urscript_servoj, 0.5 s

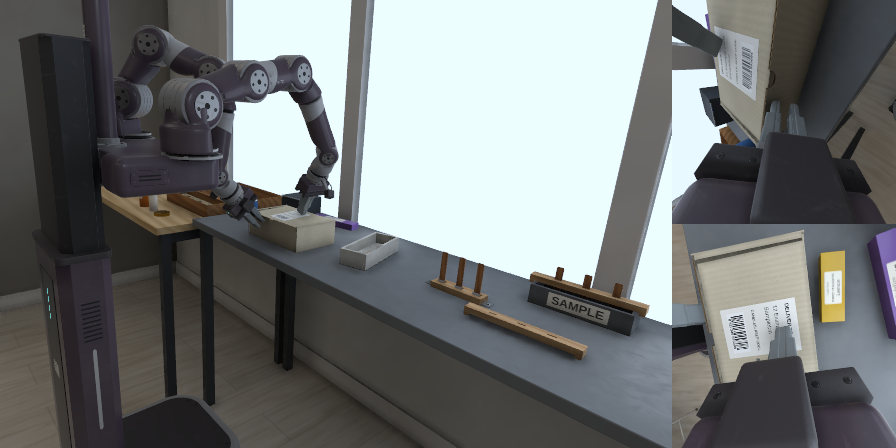R joints -9 69 -2 83 -133 -38 56, 527 -10 97, -2 45 -89, 100 6 0, 0. L joints -42 31 69 88 41 -49 -83, 387 40 64, 69 4 -72, -72 -4 -69, 13. Torso joints 799. Base. Camera -382 -1111 445, 67 69 -26, 73 -68 6
servoj([-0.1649, 1.1974, -0.0365, 1.4401, -2.3154, -0.6556, 0.9807]) # right
rq_move(255) # right
servoj([-0.7415, 0.5345, 1.2032, 1.5316, 0.7115, -0.8607, -1.4523]) # left
rq_move(219) # left
set_torso([0.799])
set_base([0.000, 0.000, 0.0000])

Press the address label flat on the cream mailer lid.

servoj([-0.1821, 1.0533, 0.0826, 1.6603, -2.0801, -0.5390, 0.7155]) # right
servoj([-0.7397, 0.5347, 1.2013, 1.5307, 0.7114, -0.8587, -1.4547]) # left
